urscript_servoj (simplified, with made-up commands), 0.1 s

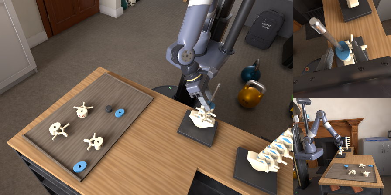R joints -15 39 106 61 51 48, 397 245 164, -12 67 -73, 98 18 0, 48. Torso joints 461. Base. Camera 988 310 716, -59 -35 -73, -59 80 9
servoj([-0.2560, 0.6769, 1.8475, 1.0638, 0.8908, 0.8295])
rq_move(145)
set_torso([0.461])
set_base([0.000, 0.000, 0.0000])

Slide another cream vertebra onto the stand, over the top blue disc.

servoj([-0.2535, 0.6721, 1.8501, 1.0614, 0.8925, 0.8302])
